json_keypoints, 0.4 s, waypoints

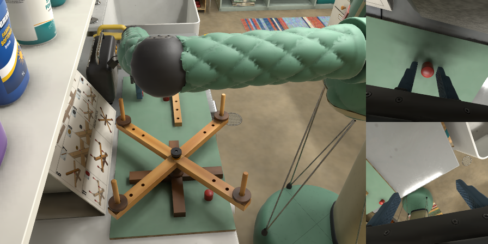R 733 -334 270, 0 0 -100, 0 -100 0, 110. L 787 68 30, 0 0 -100, 31 -95 0, 38. Camera 399 1017 769, 17 -73 -66, -97 -24 1
{"right": {"points": [733.2, -333.7, 389.8, 733.0, -268.7, 269.8, 732.9, -398.7, 269.9]}, "left": {"points": [786.2, 67.4, 149.6, 795.6, 40.1, 29.6, 777.7, 95.2, 29.6]}}

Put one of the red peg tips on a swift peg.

{"right": {"points": [733.3, -334.1, 389.7, 733.2, -269.3, 269.6, 733.0, -399.3, 269.8]}, "left": {"points": [786.7, 66.8, 149.7, 789.9, 57.7, 29.7, 783.6, 76.6, 29.8]}}
